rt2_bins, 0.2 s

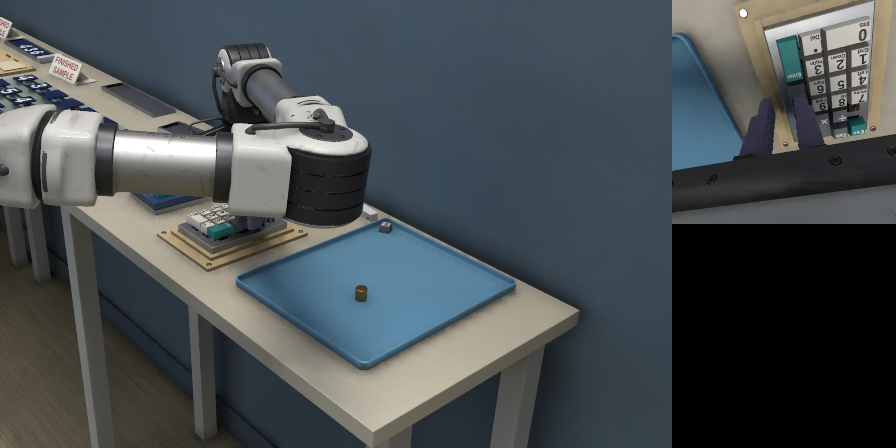R 640 216 51, 1 1 -100, -22 98 1, 21. Base. Camera 225 -798 593, 43 78 -45, 88 -47 3

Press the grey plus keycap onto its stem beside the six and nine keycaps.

0 132 127 142 128 127 132 207 128 128 128
